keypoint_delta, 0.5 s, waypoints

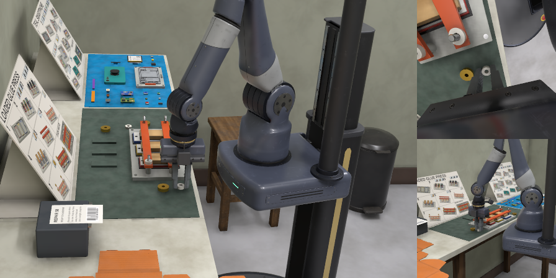R -13 876 1520, 1 100 1, 99 -1 13, 19. Base. Camera 900, 3 44 90, 100 -7 0

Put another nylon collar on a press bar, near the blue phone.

R490430551509500499491500497 B500500500
